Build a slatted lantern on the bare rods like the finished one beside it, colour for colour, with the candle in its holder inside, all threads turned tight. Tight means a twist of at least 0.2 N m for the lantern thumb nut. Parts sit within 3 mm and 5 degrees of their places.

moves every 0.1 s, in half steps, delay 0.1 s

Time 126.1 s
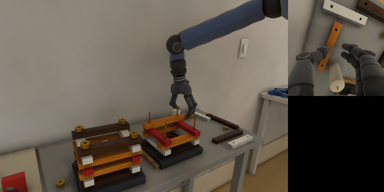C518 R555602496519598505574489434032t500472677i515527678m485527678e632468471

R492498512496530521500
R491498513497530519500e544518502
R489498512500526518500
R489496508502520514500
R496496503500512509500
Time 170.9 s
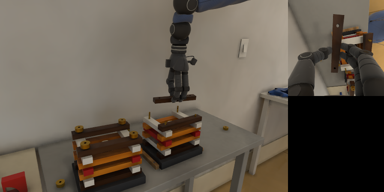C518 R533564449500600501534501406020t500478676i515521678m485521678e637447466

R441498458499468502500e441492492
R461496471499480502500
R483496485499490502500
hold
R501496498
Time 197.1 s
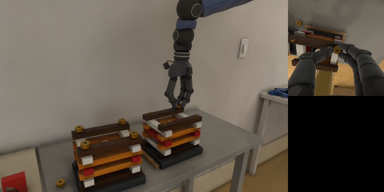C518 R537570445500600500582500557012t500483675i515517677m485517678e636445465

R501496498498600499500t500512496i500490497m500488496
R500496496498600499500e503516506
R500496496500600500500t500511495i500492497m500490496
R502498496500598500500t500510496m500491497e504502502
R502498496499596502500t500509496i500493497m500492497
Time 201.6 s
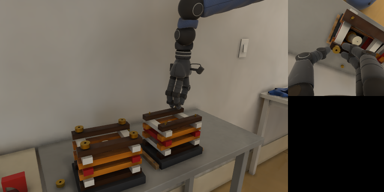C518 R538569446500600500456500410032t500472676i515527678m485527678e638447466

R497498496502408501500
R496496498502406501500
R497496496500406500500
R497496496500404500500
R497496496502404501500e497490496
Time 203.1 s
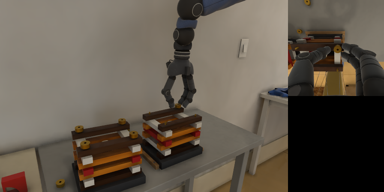C518 R537569444500600500584500555032t500472676i515527678m485527678e635439463

R503498495503404499500t500504500i500497500m500496500
R501496494502404501500t500510500i500489500m500490500e498488495
R502496496500406500500t500507498i500495499m500495499
R502498496500422500500t500503500i500498500m500497500e504504502
R502502496500444500500t500503500i500496500
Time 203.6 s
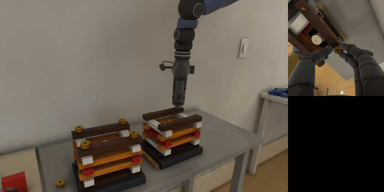C518 R538569444500600500511500599018t500480676i515521677m485521678e634435461

R501502498500470500500t500502501i500497501m500501500
R499498497500492500500
R500498496500528500500t500504499i500497499m500495499
R499498497500568500500t500512495i500491496m500489497
R499498497500590500500t500517492i500487494m500484495
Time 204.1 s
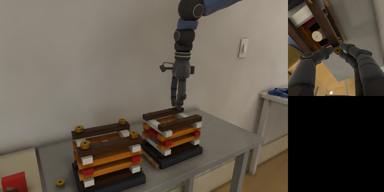C518 R538570444500600500507500600015t500482676i515519678m485521678e635436461

R499498497500596500500t500515493i500488495m500487495e503518508
R499496497500598500500m500488496
R499496497500598500500t500514494i500489496
R501496498500598500500e504518509
R501496498500598500500
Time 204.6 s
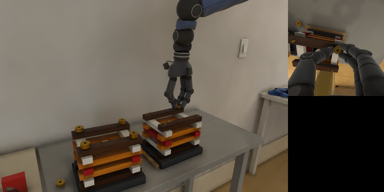C518 R537570445500600500588500548012t500484675i515518677m485518677e635442464

R502496496500598500500e505518507
R502496496499598502500
R502496496499598502500e508518506
R504496497498598499500t500513495i500490497
R503496495498600499500e503516506
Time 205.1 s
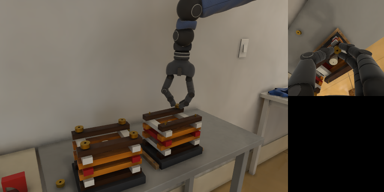C518 R537570446499600500595501468012t500483675i515517677m485518677e637445465

R503496495498598499500m500491497
R503496495500596500500t500513494i500492497e505518507
R503498495500594500500t500512495i500494498m500493498
R503498495498594499500e506516505
R503496495497594501500t500511496i500495499m500494498
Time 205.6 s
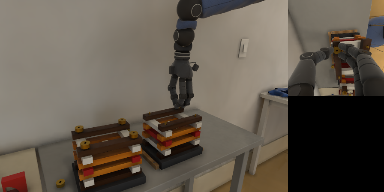C518 R538570446500600500524500403012t500482676i515516677m485517677e638449467

R501496494500594500500e506514505
R501498494500594500500
R502498492498594499500t500511496i500496498m500495498e506512505
R502498492497594501500t500510496i500497498e507512504
R501498494500594500500t500509496m500496498
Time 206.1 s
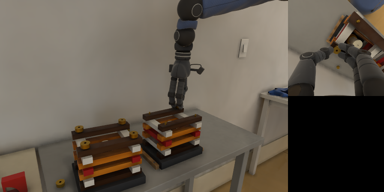C518 R539570446500600500440500420012t500482676i515516677m485517678e639452467

R502498492500594500500i500497499
R500498491499594502500t500511496i500496499m500494498e506516505
R499496493499594502500t500513495i500494498m500492497e507512504
R499496493497594501500t500514495i500493498m500491497
R499498493497592501500e503516504
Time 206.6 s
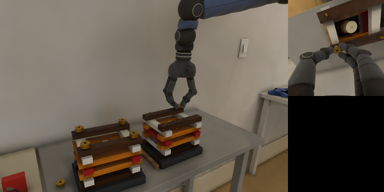C518 R539570445500600500401500487012t500482676i515517677m485518677e640455468

R497498492500592500500
R497496492500594500500t500507497i500496498m500494498
R497498494499594502500t500501500i500499500m500499500e503514504
R498498495499586502500t500499500i500501500m500501500
R498496495500554500500t500497500i500502500m500502500
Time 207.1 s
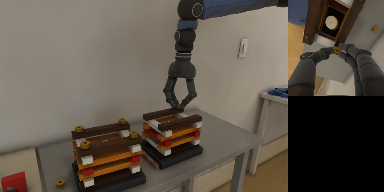C518 R539570444500600500427500568014t500482676i515517678m485519678e640458469

R500498496500520500500t500496500i500504500m500503500
Rt500493500i500507500m500506500
Rt500492500i500509500m500508500
hold
Ri500503500m500502500
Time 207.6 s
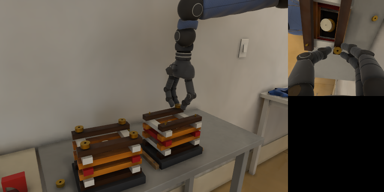C518 R539570444500600500439500579029t500474676i515525678m485526678e640459469

R499496497500496500500e501496498
R499496497500484500500e497472492
R501494498500466500500e497466489
R501494498500438500500
R503496499500418500500e502492496
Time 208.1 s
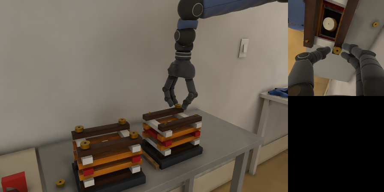C518 R539570444500600500425500566032t500472676i515527678m485527678e639453468

R502498501502410501500
R500498500503406499500
R500498500503406499500e496494498
R498496499500406500500
R498496499500408500500e502488496
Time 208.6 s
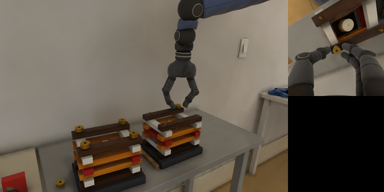C518 R539570445500600500401500486032t500472676i515527678m485527678e639451467

R500496500502408501500
R498496499503408499500
R499498497501408498500
R496498498500410500500
R496496498502408501500
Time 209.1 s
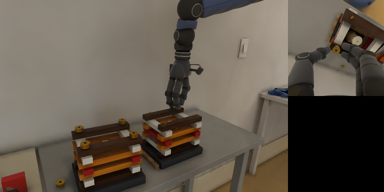C518 R538570445500600500447500415032t500472676i515527678m485527678e638448466

R499496497502404501500
R498496495503402499500e495492497
R497498496503404499500
R496496495500402500500e494488495
R497498496500402500500
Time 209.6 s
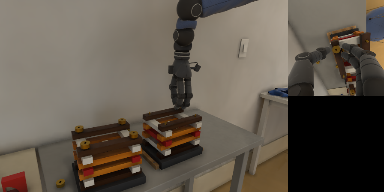C518 R538570445500600500534500406032t500472676i515527678m485527678e637446466

R500496496502402501500e496490495
R500496496502402501500
R498496495502404501500e497484494
R500498496501404498500
R501496494501402498500
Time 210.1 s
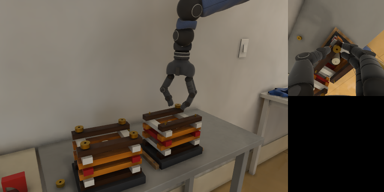C518 R537570445500600500595500470032t500472676i515527678m485527678e636442464

R501496494502402501500e500492496
R501496494502404501500
R503496495500402500500e498488495
R503498495500402500500
R502498496502402501500e498488495
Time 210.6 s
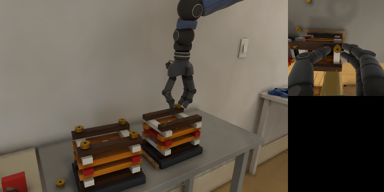C518 R538570444500600500575500566032t500472676i515527678m485527678e635437462

R504498497503404499500t500504500i500496500m500495500
R502496496501404498500
R502498496500406500500i500496500m500495500
R502500496500426500500t500504500i500496500m500495500e509516509
R504500497500452500500i500496500m500495500e513542518
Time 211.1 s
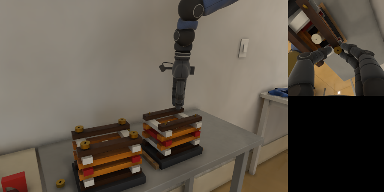C518 R538570444500600500501500600023t500476676i515523678m485522678e634435461

R503500499500478500500t500503501i500496501m500499500e512546520
R501500498500502500500t500503501i500501500m500501500e506536514
R497498496500542500500t500504501e503524511
R496496495500578500500t500505500
R497498496500594500500t500506500
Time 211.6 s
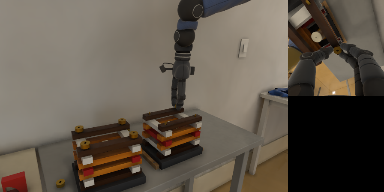C518 R538570444500600500512500599018t500481677i515522678m485521678e636442464

R499498497500598500500t500501500m500499500e503518506
R498498499500598500500t500512495i500490497m500490497
R498498499500598500500t500522488i500481493m500482493e502516505
R500498500500598500500t500530483i500476490m500477490
R500496500500598500500i500476490m500482492e505516507
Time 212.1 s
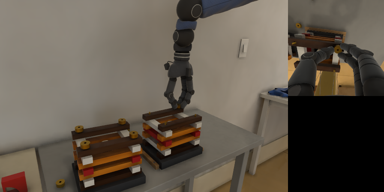C518 R537570444500600500590500543011t500484676i515521677m485515676e636447466

R502496501500596500500m500485494
R502496501500592500500i500476491e506514505
R504496500500592500500e504500500
R505496498500594500500e504498500
R505496498498594499500
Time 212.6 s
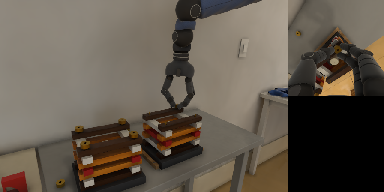C518 R537570445500600501590500457010t500484676i515521677m485514676e637448466

R505496498497596501500e509514505
R505496498499598502500
R506496497500598500500
R505496494498598499500e504516505
R503496495498598499500e504512505
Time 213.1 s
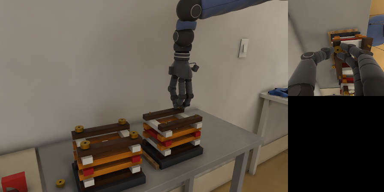C518 R538571446500600500530500404010t500484676i515521677m485514676e638451467

R503496495500598500500
R501496494500596500500e506516505
R501496494500596500500
R499494493499594502500e507514504
R499494493499594502500
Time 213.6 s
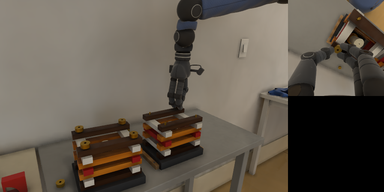C518 R539571446500600500442500418010t500484676i515521677m485514676e639454468

R499496493500592500500i500476490m500487495e504512505
R497496492500584500500e500498500
R497494492499566502500e499478493
R497494494499552502500
R497494494500546500500
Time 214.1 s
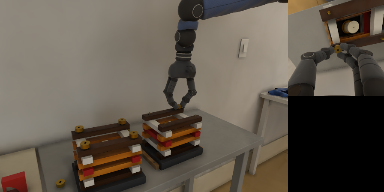C518 R539570445500600500402500479011t500484676i515520677m485515676e640454468

R497496494500538500500e502500501
R497496494500520500500
hold
hold
R497494496499510502500
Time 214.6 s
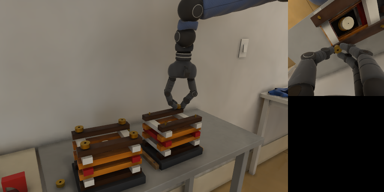C518 R539571445500600500400500501010t500484676i515520677m485515676e639453468

R496494495499522502500
R496496495500528500500
R496494495500526500500
R496494495500516500500
hold
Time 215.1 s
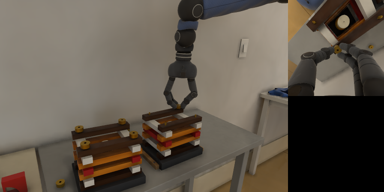C518 R539570445500600500402500520010t500484676i515519677m485515677e639454468

hold
R497496496502512501500
R497496496502522501500
R497494496499526502500t500529485m500484494
R497496496499526502500e504502500
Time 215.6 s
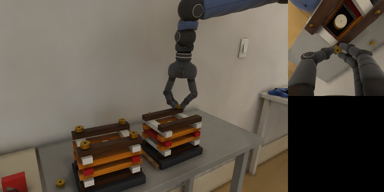C518 R539570445500600500405500531010t500485676i515518677m485516677e639454468

R496496498500516500500
R496494498500506500500
hold
hold
R497496496500524500500i500479491m500482493
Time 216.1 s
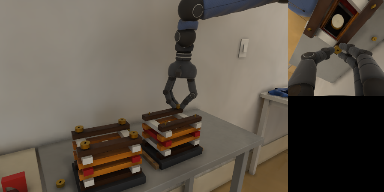C518 R539570445500600500409500541010t500485676i515518677m485517677e640454468

R498496495500546500500
R498496495500556500500
R497496496500554500500e503510504
R499496497499534502500
R499496497
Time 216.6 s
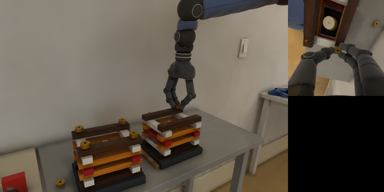C518 R539570444500600500432500573010t500485676i515518677m485517677e639456469

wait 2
Rt500515494i500489496m500490497
Rt500501500i500499500m500499500
Rt500499500i500501500m500501500
Rt500498500i500503500m500503500
Rt500497499i500504499m500504499
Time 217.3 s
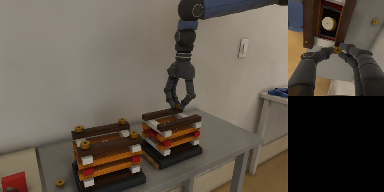C518 R539570444500600500433500574014t500483677i515520678m485519678e640456469

Rt500490500i500508500m500508500
Rt500488499i500510500m500509500
Rt500492501i500507501m500505501
Rt500497500i500501500
hold
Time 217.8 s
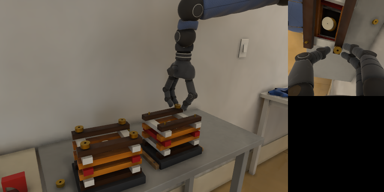C518 R539570444499600500433500574034t500472676i515529678m485527678e640456469

Ri500497500
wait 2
R501494498500484500500
R501492498501464498500e501492498
R501492498501438498500e499490497
R498494499500418500500e501492498
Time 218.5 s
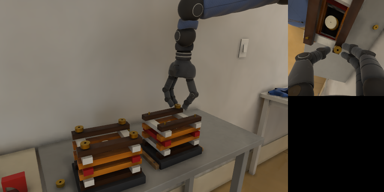C518 R539570444500600500420500560033t500472676i515527678m485527678e640455468

R500498500500408500500
R500498500502408501500e499494497
R497498501502408501500
R497496501502406501500
R498498499503406499500t500504500i500496500m500495500e496494498
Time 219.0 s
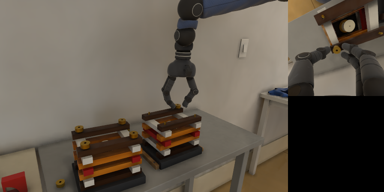C518 R538570445500600500402500479033t500472676i515527678m485527678e639452468

R498496499503406499500e496486495
R498496499501408498500t500504500i500496500m500495500
R498498499500426500500t500504500i500496500m500495500e501494498
R498502499500448500500t500504500i500496500m500495500
R499500497500472500500t500504500i500496500m500495500
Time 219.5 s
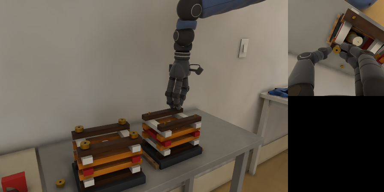C518 R538570446500600500449500414020t500478676i515521678m485520678e638449467

Rt500504500i500496500m500495500
R500498496502502501500t500499500i500496500m500495500
R500498496502504501500t500502499i500499499m500498499
R501498498500514500500t500514495i500491497m500490496
R501498498500528500500t500526489i500484493m500483492
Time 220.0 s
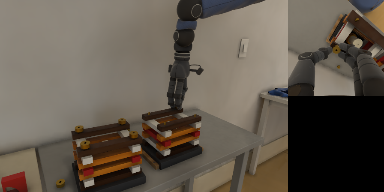C518 R538570445500600500451500413017t500478676i515518678m485517678e638449467

R502496496500536500500t500530485i500479491m500478490
R500496496500538500500t500527486i500479491
R500496496500538500500t500527486i500479491m500478490e502504501
R500496496500536500500
R500496496500524500500
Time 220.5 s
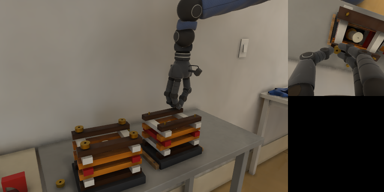C518 R538570446500600500425500434010t500483675i515515677m485515677e638451467

Ri500481492
R499496497500504500500
hold
hold
R499496497500512500500
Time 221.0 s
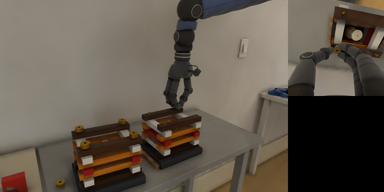C518 R538570446500600500421500439010t500482675i515515677m485515677e639451467

R500496496500522500500
R500496496500528500500
R499496497500530500500
R499496497500522500500
Re502498501
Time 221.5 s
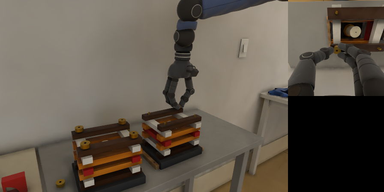C518 R538570445500600500411500455010t500482675i515515677m485516677e639452467

hold
hold
R499496497500514500500
R499496497500526500500
R499496497500530500500
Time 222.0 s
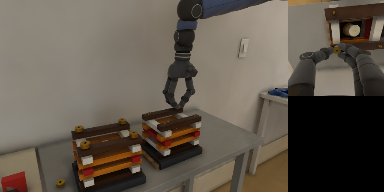C518 R538570445500600500408500462010t500482675i515514677m485516677e639452467

R499496497500530500500
R499496497500520500500
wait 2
Rt500521490i500487494m500481492
Rt500507497i500495498m500493498
Rt500499500i500501500m500501500
Rt500498500i500502500m500502500
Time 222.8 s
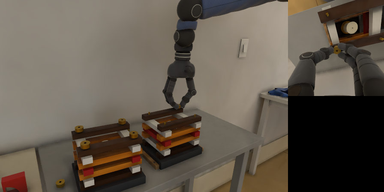C518 R538570445500600500403500476011t500482675i515514677m485517678e639453468

Rt500498500i500504500m500503500
Rt500497500i500505500m500504500
Rt500493500i500510501m500508500
Rt500493500i500510501m500506500
Rt500496501i500508501
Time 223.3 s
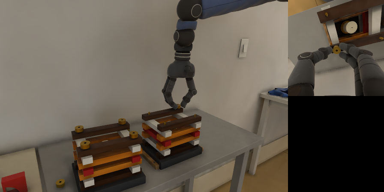C518 R538570445500600500403500477022t500477676i515520677m485522678e639453468

Ri500503500
R500494496
R497480496i500499500
R491466500502494501500
R463464510503478499500e471476492
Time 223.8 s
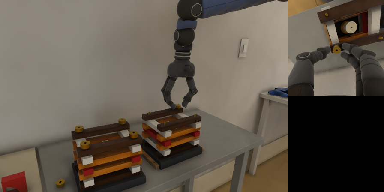C518 R538568445500600500403500477031t500473677i515527678m485526678e639451467

R434476520503464499500e438474488
R415508526503456499500
R414538528503454499500
R420560529503454499500
R424566526504456502500e417528495
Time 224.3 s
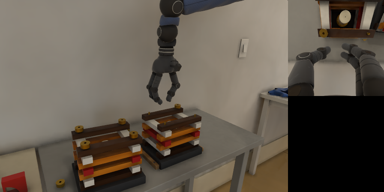C518 R521568451501600501415501448031t500473677i515526678m485526678e622449465

R425570524504456502500e418530494
R425570524505458503500e419536492
R423570523505458503500e421542491
R425570524505458503500
R429568524503460504500e437568497
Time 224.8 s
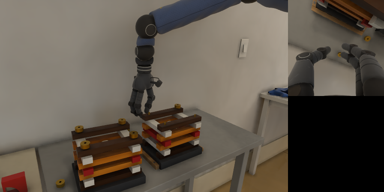C518 R500588459500600503443503418031t500473677i515526678m485526678e599456463

R435562521503462504500e445568497
R453548516503472504500
R469528509504482502500
R485512503
R496502498
